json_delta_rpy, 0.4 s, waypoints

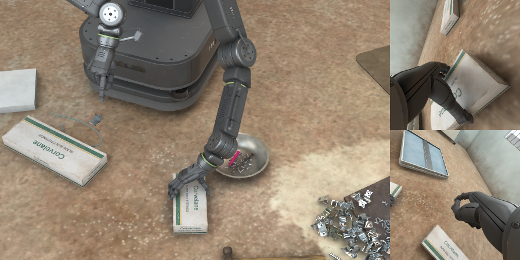R 501 88 365, 0 0 -100, 100 0 0, 0, tips 27 66 80, 25 93 102, 5 34 54, -8 32 49, -18 32 46. L 523 345 31, 29 12 -95, -39 92 0, 81, tips 13 17 99, 17 -96 100, 4 -94 102, -10 -93 101, -23 -88 85. Camera 1614 775 1482, -66 -25 -71, -36 93 1

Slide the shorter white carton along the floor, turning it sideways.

{"right": {"position": {"x": 0.0, "y": 0.1, "z": -0.2}, "rotation": {"roll": 0.1, "pitch": -0.1, "yaw": 0.0}, "thumb": {"thumb_x": -0.2, "thumb_y": -0.2, "thumb_z": -0.1}, "index": {"index_x": 0.0, "index_y": -0.2, "index_z": 0.1}, "middle": {"middle_x": 0.0, "middle_y": 0.0, "middle_z": -0.1}, "ring": {"ring_x": -0.1, "ring_y": 0.0, "ring_z": -0.2}, "little": {"little_x": 0.3, "little_y": 0.0, "little_z": -0.1}}, "left": {"position": {"x": -2.0, "y": -4.7, "z": -1.7}, "rotation": {"roll": 0.3, "pitch": 0.2, "yaw": -2.3}, "thumb": {"thumb_x": -0.1, "thumb_y": -6.3, "thumb_z": 2.4}, "index": {"index_x": -0.1, "index_y": 9.5, "index_z": 3.8}, "middle": {"middle_x": 0.0, "middle_y": 1.3, "middle_z": 0.5}, "ring": {"ring_x": -0.1, "ring_y": 3.3, "ring_z": 0.9}, "little": {"little_x": 0.0, "little_y": 0.5, "little_z": 1.0}}}
